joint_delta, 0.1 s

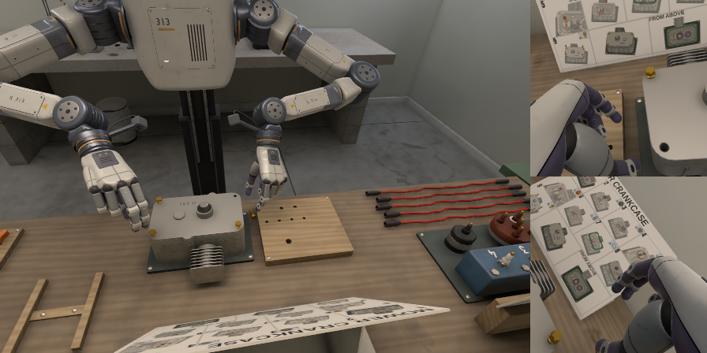R joints 72 50 -88 116 25 -44 53, 586 -103 189, 39 9 -92, 75 54 37, 57, tips 15 10 124, 24 83 125, 7 83 126, -10 40 66, -22 39 60. L joints 45 56 -73 129 20 -68 102, 473 150 101, 11 -37 -92, -96 -29 0, 30, tips 15 -16 125, 15 -78 126, 6 -44 74, -10 -40 66, -22 -39 59. Torso joints 784. Base. Camera 991 80 604, -76 14 -63, 16 99 3

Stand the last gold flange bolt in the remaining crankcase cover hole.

R500500500500501500500501t500500500i500500500m500501499r500501499l500500499 L529467462500508415449501t500500500i500500500m500501499r500500499l500500500 B500500500
